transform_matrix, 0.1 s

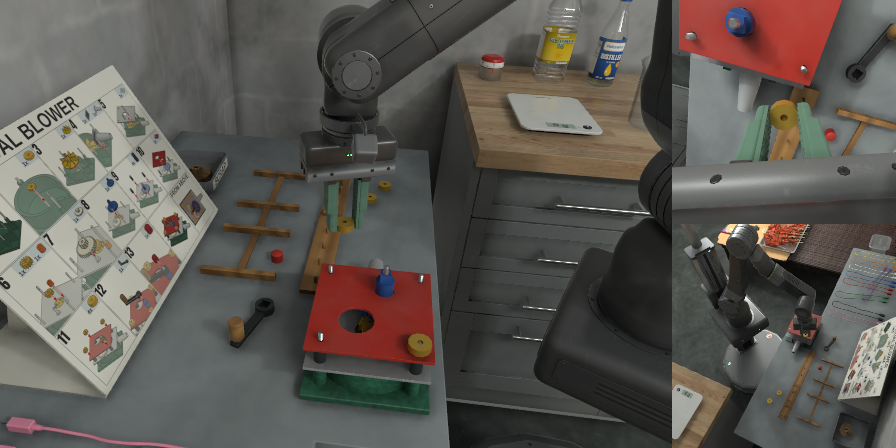R 442 188 149, 0 -1 -100, 66 75 -1, 24. Base. Camera 145 662 514, 46 -70 -55, -82 -57 3
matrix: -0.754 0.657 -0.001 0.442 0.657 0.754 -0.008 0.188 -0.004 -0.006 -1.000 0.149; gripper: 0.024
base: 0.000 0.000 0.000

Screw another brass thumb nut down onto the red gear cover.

matrix: -0.838 0.546 -0.005 0.437 0.546 0.838 -0.001 0.221 0.003 -0.004 -1.000 0.148; gripper: 0.000
